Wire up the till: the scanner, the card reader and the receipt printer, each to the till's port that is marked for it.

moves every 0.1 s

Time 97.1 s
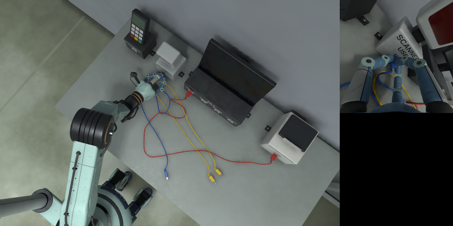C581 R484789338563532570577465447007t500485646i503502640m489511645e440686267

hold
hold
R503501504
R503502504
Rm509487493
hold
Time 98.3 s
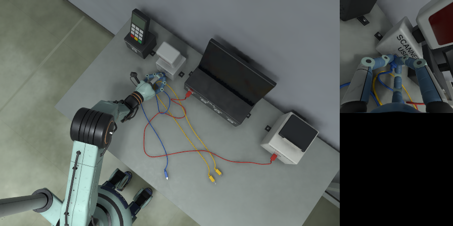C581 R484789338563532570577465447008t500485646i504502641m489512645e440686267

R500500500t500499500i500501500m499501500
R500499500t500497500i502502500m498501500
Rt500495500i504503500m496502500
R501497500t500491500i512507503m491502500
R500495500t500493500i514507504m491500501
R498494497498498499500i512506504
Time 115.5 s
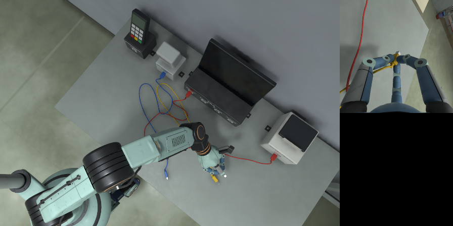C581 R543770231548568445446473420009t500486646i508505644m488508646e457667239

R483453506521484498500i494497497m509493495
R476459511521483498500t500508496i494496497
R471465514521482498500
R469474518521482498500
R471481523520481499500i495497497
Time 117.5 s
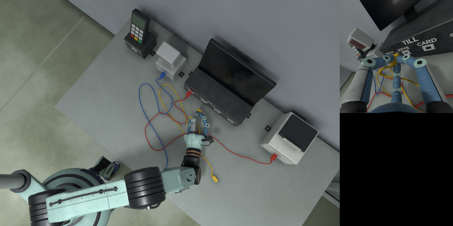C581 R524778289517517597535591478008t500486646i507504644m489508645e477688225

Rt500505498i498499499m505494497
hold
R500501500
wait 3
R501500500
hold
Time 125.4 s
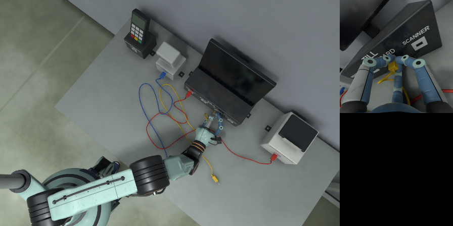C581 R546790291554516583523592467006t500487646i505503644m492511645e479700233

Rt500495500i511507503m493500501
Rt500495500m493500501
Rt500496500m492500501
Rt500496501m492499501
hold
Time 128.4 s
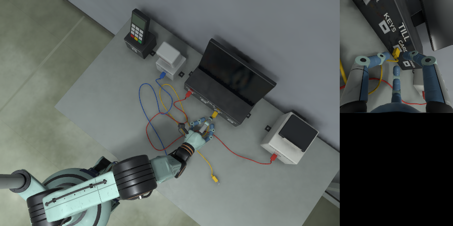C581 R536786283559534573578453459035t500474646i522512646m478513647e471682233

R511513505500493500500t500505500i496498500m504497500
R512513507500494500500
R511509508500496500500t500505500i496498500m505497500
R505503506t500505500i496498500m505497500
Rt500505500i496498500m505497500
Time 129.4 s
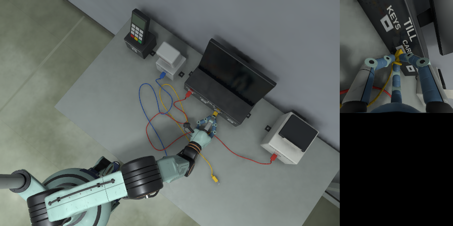C581 R540790286553534578581453466010t500488647i514508647m491505647e475689232

Rt500506500m505497500
Rt500506500m506496499
Rm502499499
Rt500507497i492495497m509494495
Rt500512493i486491493m516490490
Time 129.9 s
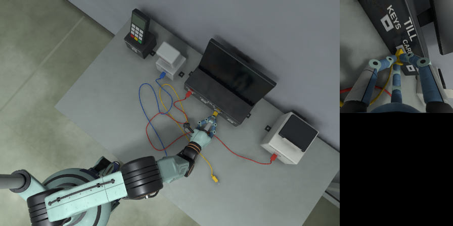C581 R540791286553534578581453466005t500492648i513508646m493505648e475688232

Rt500515491i482489490m520487486
hold
R498498503500504500500
R497497504500509500500
R498498505
R501500505500502500500
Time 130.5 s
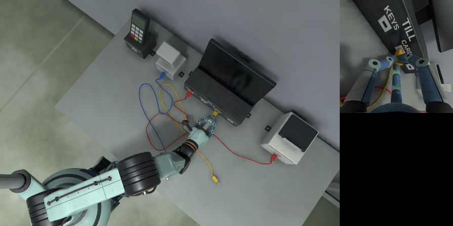C581 R539790287559535573578453459004t500492648i512507646m492505648e473687235

R503500506
R504500507
R505500508
R506500509
R506500510
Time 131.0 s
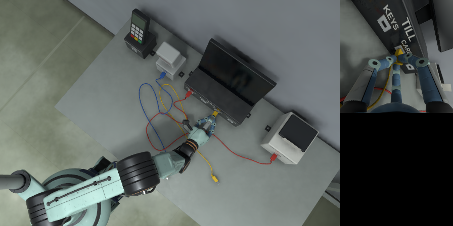C581 R540790287559535572578453459004t500492648i512506645m492504648e473687235

R506500511
hold
R505499508
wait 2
R503500505
R502500502
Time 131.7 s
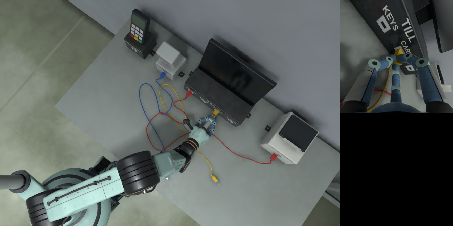C581 R540790288560535572578453459004t500491648i512506645m492503648e473687236

R501501501
R500501500
R499501499
hold
R499500498t500512493i489494494m516491490
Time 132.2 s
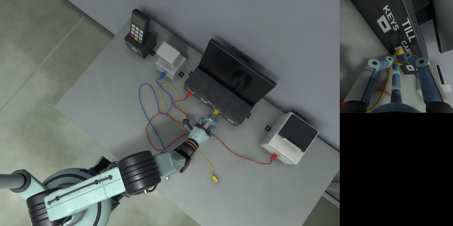C581 R540790288559534573578453459004t500492648i512506646m492504648e473687235

R498500498
Rt500513493i487493493m517490489
Rt500514492i486492492m519489487
R499500498t500515492i484491491m520488486
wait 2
R499500499t500508494i489494494m513492490
R500501500t500495498i499500499m499500496
Rt500487499i506504500m489506498
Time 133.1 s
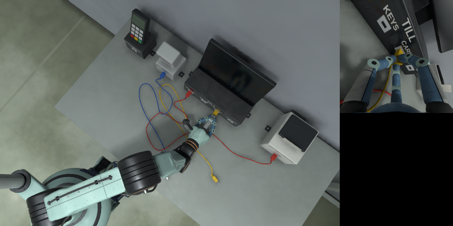C581 R540790287559534573578453459005t500491646i512506645m492504647e473687235

Rt500486500i507505501m488507499
R498498497i508505501m489507501
R496497494t500496501i504502501m495503501
R493494491i501501500
R492491490t500501500
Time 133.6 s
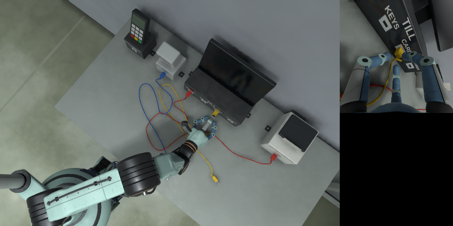C581 R539790286559534573578453459029t500477647i520511646m481511647e473686234

R491490490
R492491491
R496494494
hold
hold
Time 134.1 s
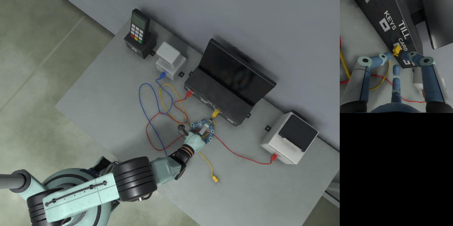C581 R535786281559534573578453459028t500478647i519511646m481511647e471681232

hold
R493491494500502504500t500497500i502501500m498501500
R486482488499504508500
R483482486498507514500
R482489488498510520500
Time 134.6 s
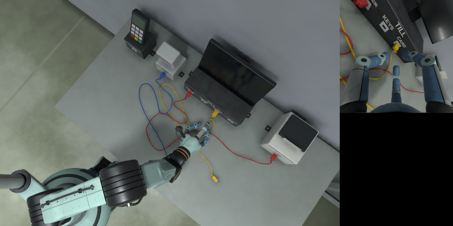C581 R529780276559545567581465453033t500475647i521512646m479512647e465672230

R482492489498513523500
R483494489497515523500
R484496490497516522500
R484497491497517521500
R484497491496519520500
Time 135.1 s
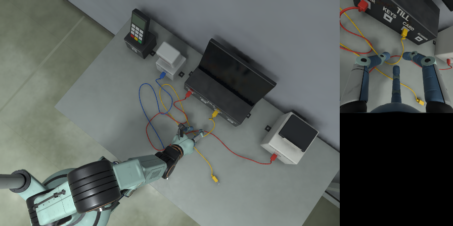C581 R520778270552570548571495430033t500475647i521512646m479512647e451657229

R485498491495520518500
R485499492495521516500
R486499493495522515500
R487499493495521513500
R487499494494520512500
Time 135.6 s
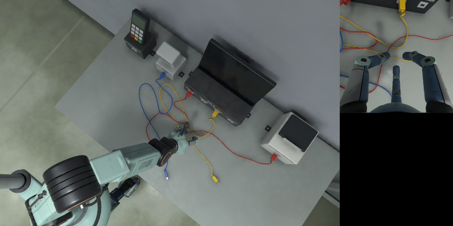C581 R511778265544587522538504408033t500475647i521512646m479512647e441650231

R486500494494522511500
R487500493493523509500
R487500492491525507500
R486500493490526506500
R486500493490525504500
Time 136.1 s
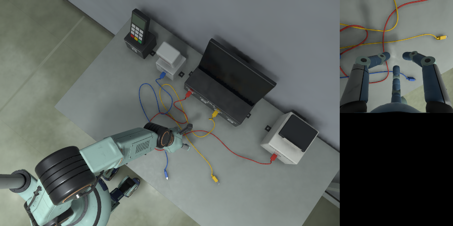C581 R503778260533594491493493400033t500475647i521512646m479512647e438650236

R487500493489525503500
R487501493489524501500
R486502492488525499500
R486503491486524498500
R487503492485523497500
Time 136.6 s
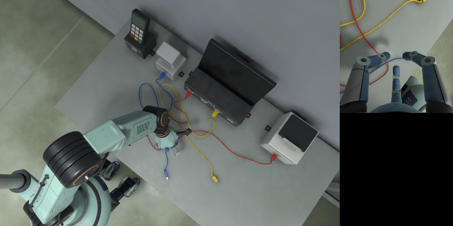C581 R495778254522588457450472418033t500475647i521512646m479512647e439655245

R487503491485522495500
R487504490484521494500
R487507489483520494500
R489509488482519493500
R492511486483517493500
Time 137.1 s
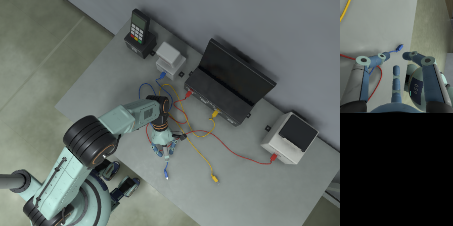C581 R488781247509567427421460454033t500475647i521512646m479512647e445667256

R495513485486513494500
R497510489491508496500
R499505495
hold
R500500500
R500500500
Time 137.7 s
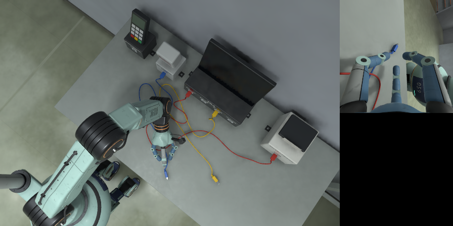C581 R487784243504559419415460466033t500475647i521512646m479512647e449676260

R500503495
R501507487500501500500
R501511480
R501513477500501500500
R501514479
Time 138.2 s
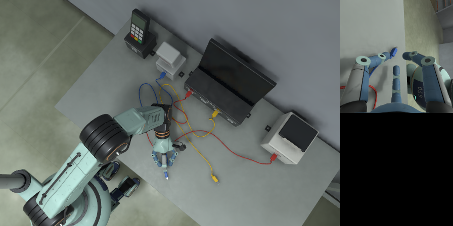C581 R487788236503559419414460468033t500475647i521512646m479512647e452677258

R501515483
R500513487
R500511492t500502500i499499500m503499500
R501507496t500512500i490494500m511494500
R500504498t500512500m511494500
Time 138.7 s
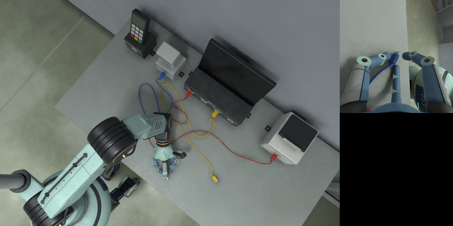C581 R488795229503559419414460468027t500479647i519511647m482511647e456680257

R500502500t500511500i490494500m507496500
R500502500i495497500m505497499
R500502500t500502499i499499499m504497498
R500502500t500504497i496498496m508494495
Rt500507495i492496494m511492493
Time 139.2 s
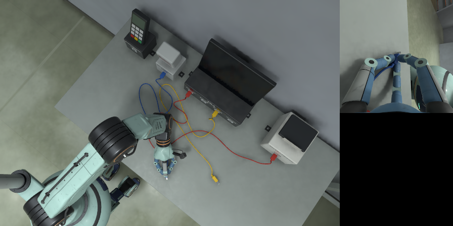C581 R488796229503559419414460468009t500488647i510506646m489508647e456681257

Ri492496495m510491493
Rt500507496
Ri493496497m509491494
hold
hold
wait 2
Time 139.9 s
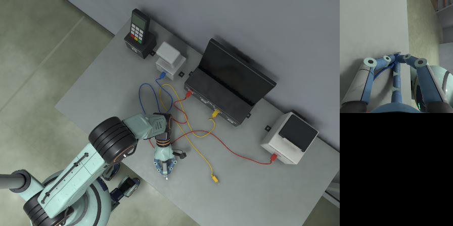C581 R488796229503558419414460468007t500488646i509505645m490507646e456681257

R500499500
R500497500
R500494500t500507497i495498497m508491495
R500490500t500505497i499500499m505492496
R500487500
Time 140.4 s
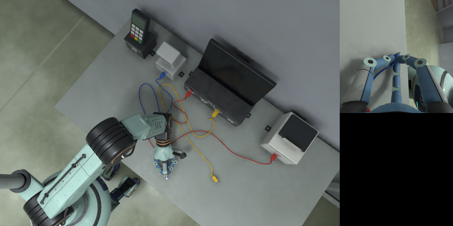C581 R488792229503559419414460468007t500487646i508504644m489506646e455679256

R500486500t500506497
R500487500
R500488500500501500500
R500492500
hold
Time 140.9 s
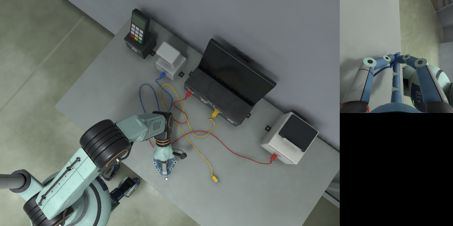C581 R488787229502559419414460468007t500487646i508504644m489506646e453674254

Rt500507497i499499500m506492496
Rt500508497
R500499500m507492496
R500491500502499500500m507491495
R500481500505497499500t500508496
R499471499511494497500
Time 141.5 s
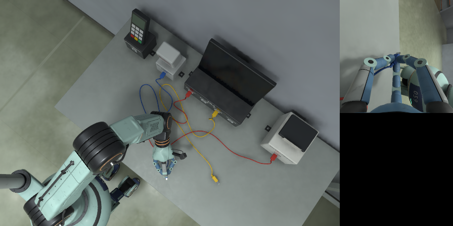C581 R488781230506563423415463463007t500487646i508504644m489506646e450669252

R499463498517490495500
R499461498519488493500t500509496i498499499m508490494
R500463499520487492500i498498499
R501466500520487492500t500509495
R503467500520488492500m509490493
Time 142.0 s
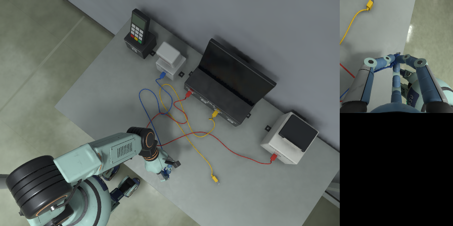C581 R489762230531584455424494435006t500487646i508504644m489506646e427643231

R505468501520487490500
R507470502519487489500
R511473507518486489500
R517477512517484489500
R523485517516483491500
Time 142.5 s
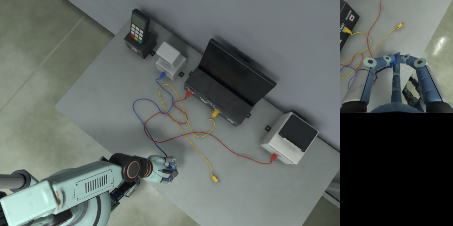C581 R496747235555583497447532422006t500487646i508504644m490506646e405634214

R526494522515481493500
R527501525514480494500
R527505525514480495500m508489494
R527508525515480496500
R526511525515480496500
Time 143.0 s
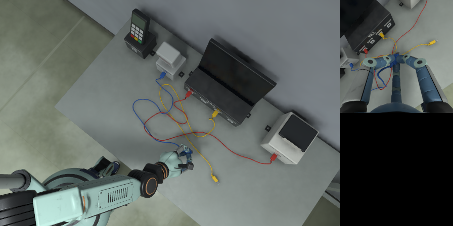C581 R511749250556573539481557420006t500487646i508504644m489506646e417636215

R526512524516480495500i499499500
R527514524517480496500
R526518522517481496500
R525522521517481496500
R523528519518481496500
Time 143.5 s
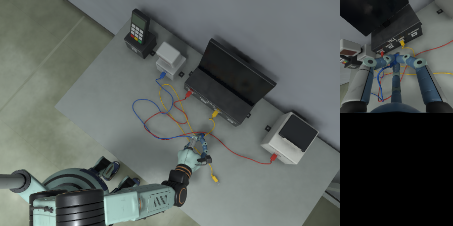C581 R524756263540551576513579440006t500487646i508504645m489506646e447650215

R521534516519482496500
R518539511519483497500
R515543507519485497500
R510542504517487496500
R507534502513491497500
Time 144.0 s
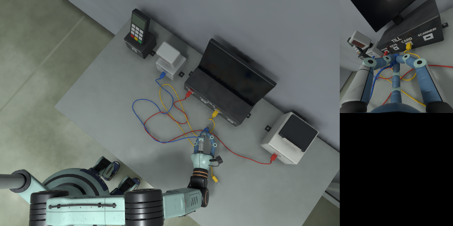C581 R531774269518523596531591472006t500487646i508504645m489506646e477684212

R503521501507495498500
R500510500503498499500
hold
hold
R511506502
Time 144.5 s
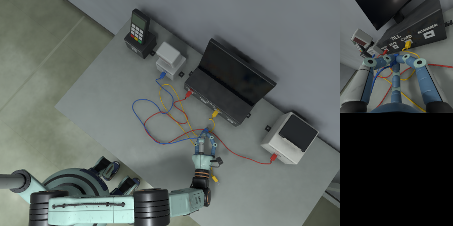C581 R532780269514516598533592480006t500487646i508504645m489506646e481693211

R523511502
R531516502
R535518503t499510495i500499500m508490494
R534517504
R530514505
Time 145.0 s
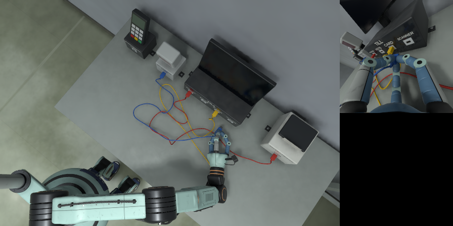C581 R549788271513516598533592480006t500487646i508504645m489506646e486708211

R523509507
R516505509
R508502506
hold
hold
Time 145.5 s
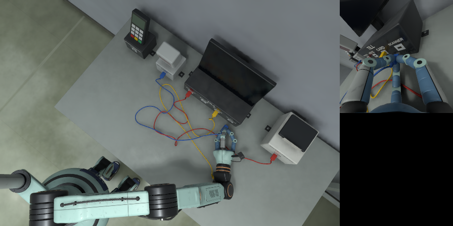C581 R555790273514516598533592480006t500487646i508504645m489506646e487716212

hold
R505499504499497501500
R510498508498495502500
R508499508499496501500
R504500505
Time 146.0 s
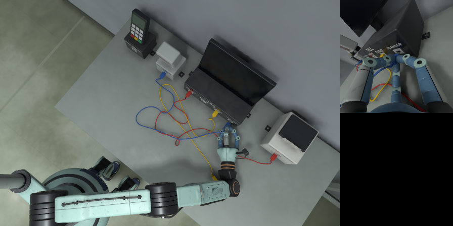C581 R558789276508518598533592480006t500487646i508504645m489506646e487720213

R502501504500500500500
R501502504
R501502504
hold
R500501503
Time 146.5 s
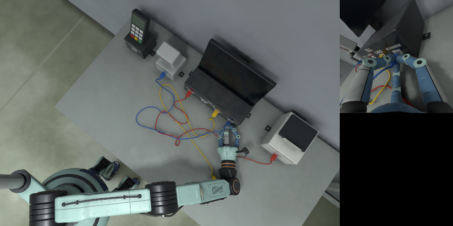C581 R558790277509518598533592480006t500487646i508503645m489506646e487722213

hold
hold
R502501502501500502500t499513493i497498498m511488492
R502501503502500503500t499516491i492495494m515485488
R502501504502500503500t499516491i491495494m516485488
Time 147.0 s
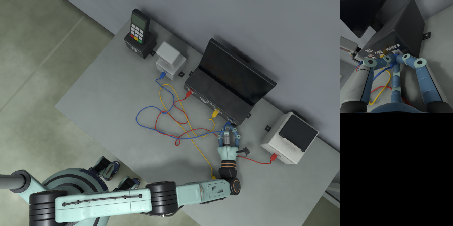C581 R558790277508517598531593482006t500488646i508503644m490506646e487723213

Rt499515492
R501500505498502498500t499515492i492495495
R501500505496505495500
R500500505496509494500
R500500506496513494500
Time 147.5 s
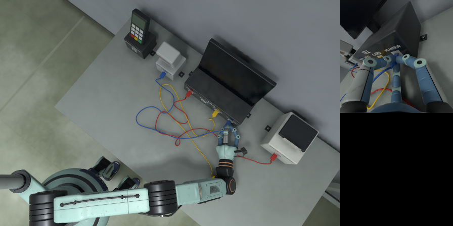C581 R558790278519519596534591475004t500488645i506503643m490506646e487717215

R500500505498515497500t499515492i494496497m515484488
R499501504500516500500
R500501503502517503500
R500501503503517504500
R500501503502515503500t499515492i495498497m514483488
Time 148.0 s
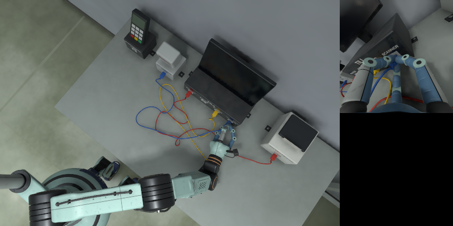C581 R558790278546518587523592469004t500488645i506502643m491507646e484705220

R501501502501512501500
R501501502500507500500
Rt499515492i496499498m513482488
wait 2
Rt499523486i488494492m522477479
R503500502t499525483i485492489m525476475
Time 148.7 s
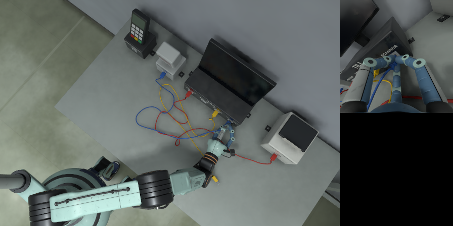C581 R558790278553518583520592467003t500489645i505502643m491507646e483703223

R503501503t499526483m526475475
R504501503500501500500t499523485i486493490m524475476
R505501504t499524484i485493489m526474473
R505502506t499524484i484493489
R505502507t499525484
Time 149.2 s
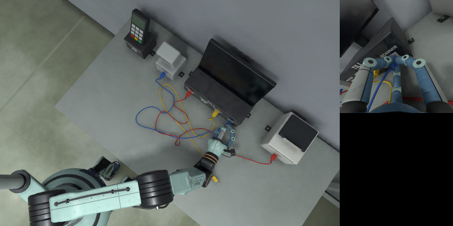C581 R558790278553518583520592467002t500490644i505503643m491507645e483703223

R506501507t499525483i483492488m527473472
R506501508t499526483m527472471
R507502509t500524485i476486478m531480473
R506502509t500524484i476486477m531480472
Ri476486478
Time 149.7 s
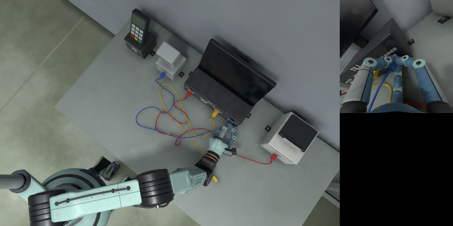C581 R560790279553518583520592467000t500491644i503502641m494510645e483704224

Ri478487480m527477473
Rt500524484i478486479m528476472
Rt500522486i480487482m525476475
R502501503t500519489i484490487m521478480
R501500502t500516491i487492490m518479483
R501500501t500514493i489494493m516480486
R501500500t500513494i491494494m514481487
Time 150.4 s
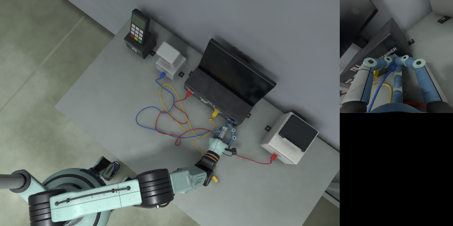C581 R560790279553518583520592467001t500490644i503502642m494509645e483704223

R500500500t500512494i492495495m513481488
R500500500i493495495m512482488
R500500499t500512494i493496496m511482489
R499500499i494496496
Rt500507497i499500500m505485494
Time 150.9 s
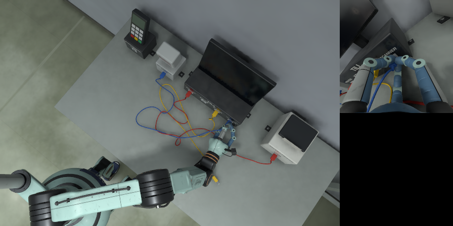C581 R559790279553518583520592467002t500489645i504502642m493509645e483703223

hold
Rt500509496i499500500
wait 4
R499500499t500510495m506484493
hold
Rt500511494i497499498m507483492
Rt500512493i496498497m508482490
Rt500513493i495497497m509482490
Rt500507497i498499499m506493496
Rt500500501i500500501m500500501
Rt500498500i502501500m498501500
Rt500496500i504502500m496501500
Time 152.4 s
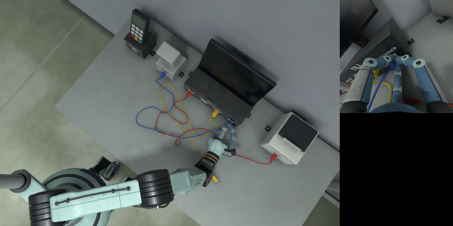C581 R559790279553518583520592467004t500488646i505503643m492510647e483703223

Rt500496499i504503500m496501499
hold
Ri504502501m497501500
Rt500499500i505503502m497500500
Rt500499501i505503502m497499500
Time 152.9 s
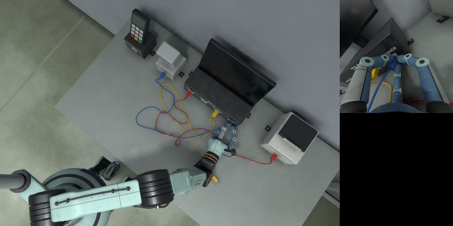C581 R559790278553518583520592467015t500483645i511506644m487511646e483703223

Rt500498501i504503502
R499499499499500501500i503502502
R497498495497500503500m499499500
R494495491494500505500t500496500i505502500m496501500
R492493488491500507500i504502500
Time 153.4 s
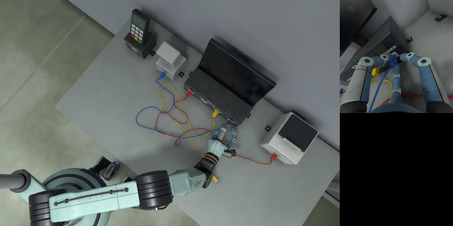C581 R558789276553524582516591463022t500481646i516509646m484510646e482699222

R491491486491499507500
R491491486493499506500
R494493489495500504500
hold
hold
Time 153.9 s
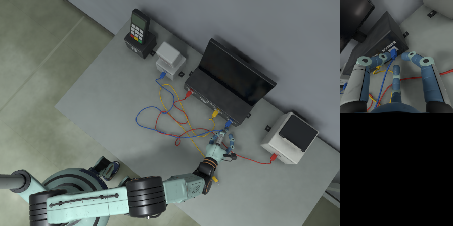C581 R554786270550537578508588453028t500478646i519511646m481511646e478688219

hold
R500500500
R497495496498501500500t500495500i505503500m495503500
R493486490495503502500
R490481487489505504500
